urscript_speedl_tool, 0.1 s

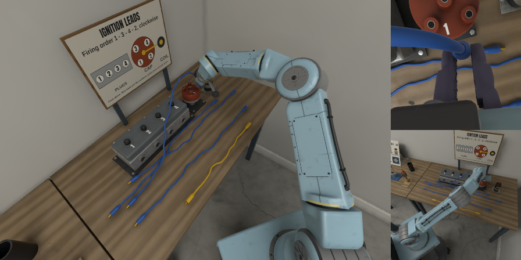R -18 540 693, -28 84 47, 66 -18 73, 14. Base. Camera 711, -5 79 61, 100 6 0

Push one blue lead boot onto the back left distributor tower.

speedl(in_tool([0.053, -0.049, 0.021, -0.01, 0.37, 0.54]), a=5)
rq_move(255)
set_base([0.000, 0.000, 0.00])
